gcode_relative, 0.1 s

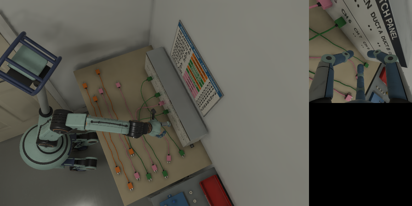R 676 6 149, 67 21 -71, 59 -73 35, 39, tips 0 -28 146, 24 14 146, -24 14 147. Base. Camera 496 -347 1478, 9 35 -93, 100 -4 8

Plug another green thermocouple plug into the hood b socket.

G91 G1 X10.3 Y-19.0 Z-3.9 A0.1 B0.1 C-2.3 S38.9
